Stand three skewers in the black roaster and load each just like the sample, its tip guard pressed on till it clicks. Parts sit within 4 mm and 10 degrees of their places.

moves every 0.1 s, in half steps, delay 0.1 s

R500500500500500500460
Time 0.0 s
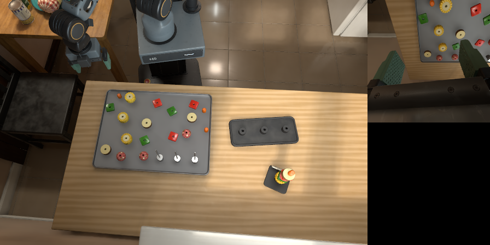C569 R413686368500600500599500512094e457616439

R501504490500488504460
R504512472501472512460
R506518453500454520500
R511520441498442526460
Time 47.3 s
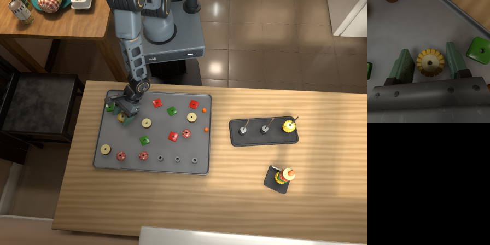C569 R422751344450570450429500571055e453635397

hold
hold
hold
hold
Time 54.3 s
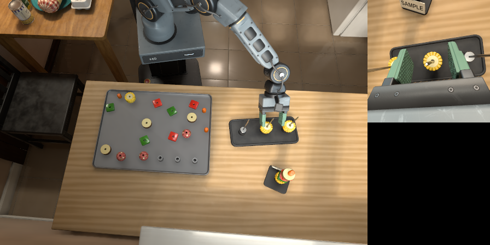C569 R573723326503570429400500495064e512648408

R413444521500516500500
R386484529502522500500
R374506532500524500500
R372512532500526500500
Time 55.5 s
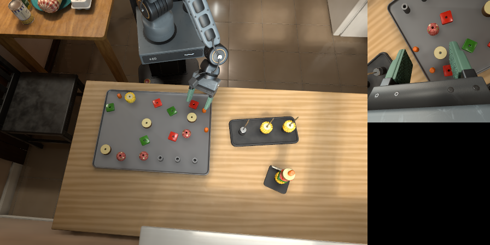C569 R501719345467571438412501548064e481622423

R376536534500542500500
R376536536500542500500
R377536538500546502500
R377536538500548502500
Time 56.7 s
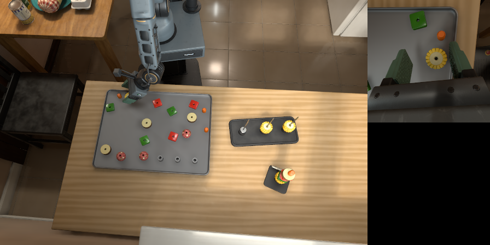C569 R427740368430571491488500599064e462627407

hold
hold
R502522504500500500496
R507540510
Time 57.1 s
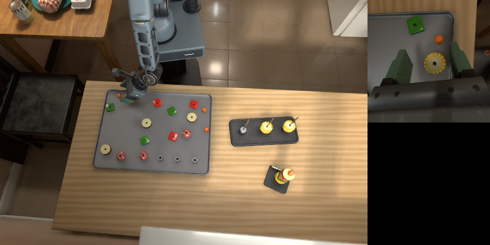C569 R426740368429570493490500600064e462627406

R504542506
R502532502
R500518502
R500506500
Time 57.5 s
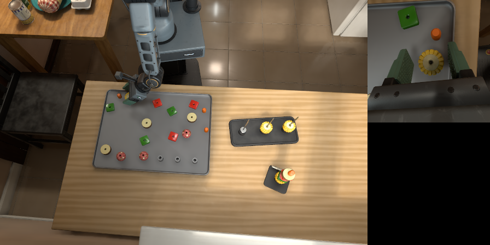C569 R427748370429570493490500600060e462632399

hold
R500500500500500498476
hold
R500500500500500500500
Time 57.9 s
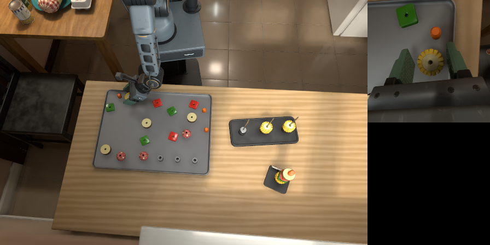C569 R427749370430571493490500600051e462632399

hold
hold
R500500500500500500492
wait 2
R502474498500498500500
R510448495500494500500
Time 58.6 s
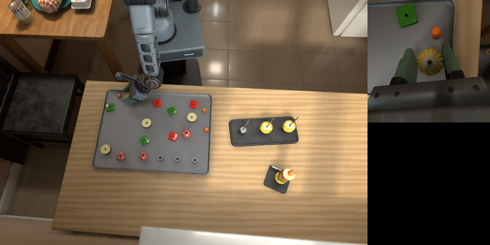C569 R427749370430571493490500600043e462632399

R535438489500484500500
R564438477500472500500
R590444465500460500500
R603450460500452500500
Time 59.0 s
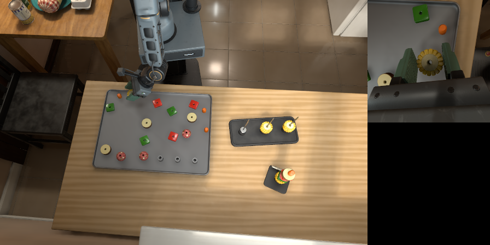C569 R435736366431571484478500598043e466624411

R609452457500450500500
R611450457500450500500
R611450457500450500500
R613452457500452500500
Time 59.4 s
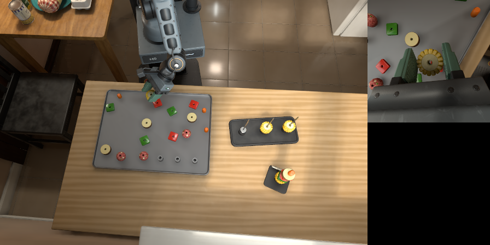C569 R458725358441570460444500583043e471620423

R615454455500454500500
R615456457500456498500
R617460457500458498500
R617464457500460500500
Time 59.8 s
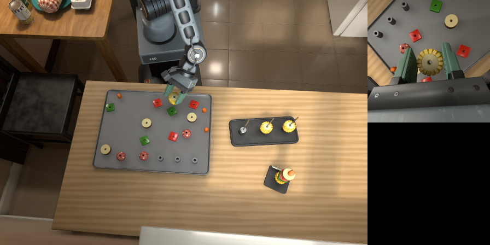C569 R483715348458571443419500559043e474619429

R619470457500460500500
R621472458500462498500
R623478458500462498500
R623484456500464500500
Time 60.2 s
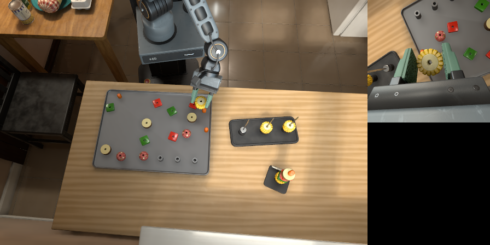C569 R509707339477571433406500533043e480620426

R623492456500466500500
R621498458500468498500
R609502461500472498500
R594508469500476500500
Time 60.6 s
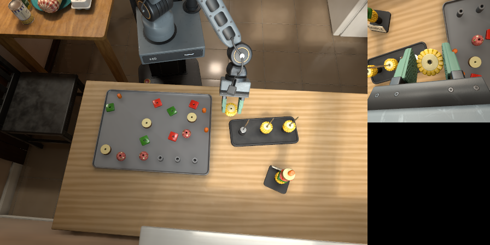C569 R536705330494571430400500508043e489626419

R563520479498484500500
R533530487498492498500
R511522493
hold
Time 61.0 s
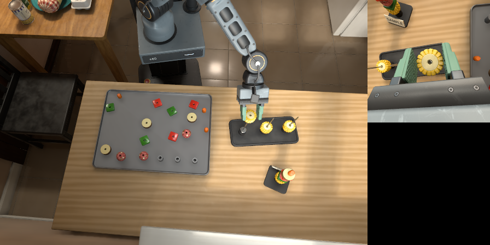C569 R551709325503571429400500495043e497632414

hold
hold
R500508500
R500514500
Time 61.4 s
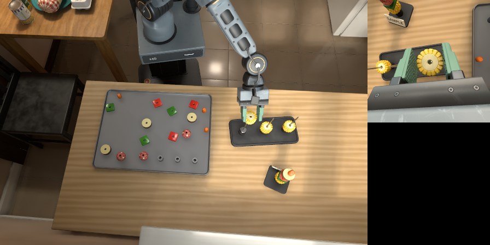C569 R551710325504570429400500495043e497632413

R500520500
R500526500
R500544500
R500562498
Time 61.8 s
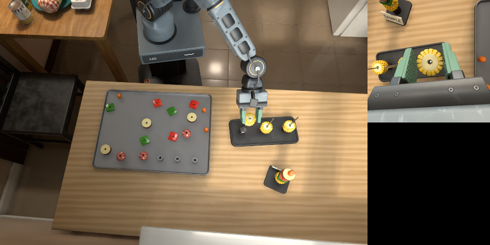C569 R551716325504570429400500495043e499634412

R500570498
R500572500
R500564500
R500554500
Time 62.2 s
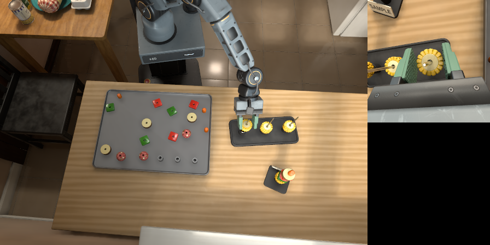C569 R551731325503571429400500495043e503640407

R500540500
R500528500500500500512
R500514500
hold
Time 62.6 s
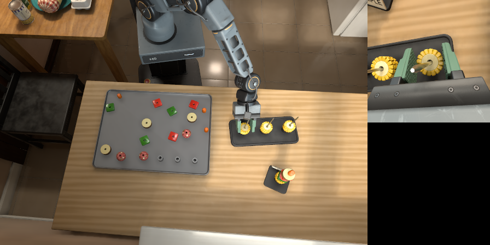C569 R551740325503571429400500495043e506645404

hold
hold
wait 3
R500472500
R500442500
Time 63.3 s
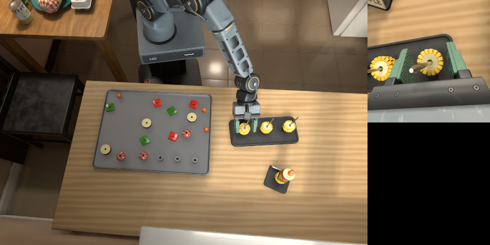C569 R551740325503571429400500495055e506645404

R498414502
R496396502
R488388505500504500500
R473396508500508500500
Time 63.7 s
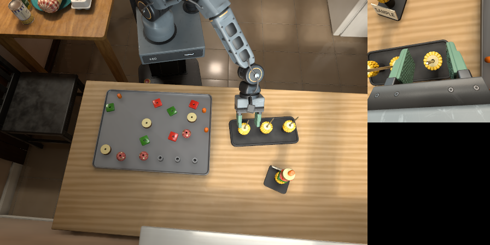C569 R551722325504570429400500495055e501636410

R437436519502520500500
R402480530502534500500
R386516535500540502500
R386538535500540502500
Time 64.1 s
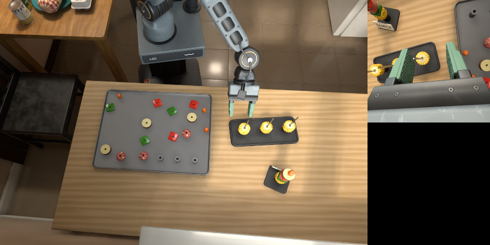C569 R538707329493571430401501510055e491627418

R390550533500542500500
R392556532500542500500
R394560534500542502500
R394562534500542502500
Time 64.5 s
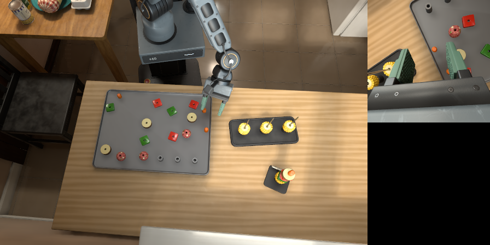C569 R513717337472571435408500540055e487625419

R394562536500544500500
R396562536500546500500
R400560534500544502500
R408556531500542502500
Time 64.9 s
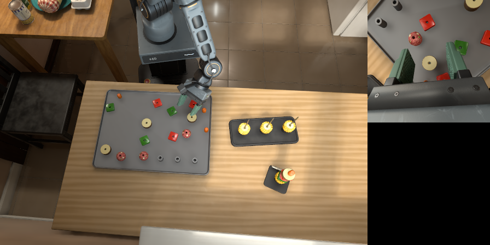C569 R490730345453571448426500568055e485627414

R428544526500534500500
R451530518500524500500
R475514510500512500500
R494504502500504500500
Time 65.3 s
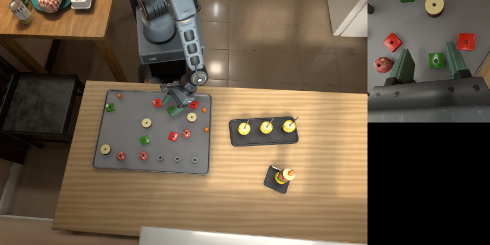C569 R474740350441571462446500584055e484630407

hold
R500500500
R500502500
R502516504
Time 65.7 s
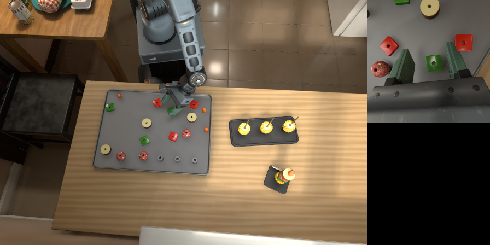C569 R473740351440571463448500585055e484630407

R504532506
R504538504
R502538502
R500532500
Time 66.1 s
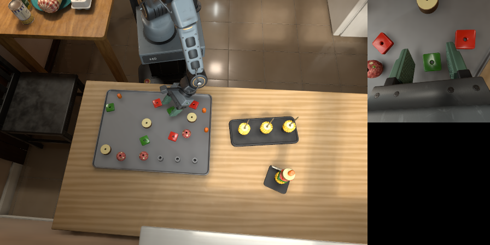C569 R474746352440571463448500585055e487634403

R500522500
R500510500
hold
R500500500
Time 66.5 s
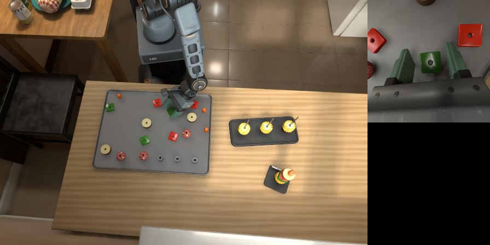C569 R474751352440571463448500585055e488637400

R500500500500500500473
hold
hold
hold
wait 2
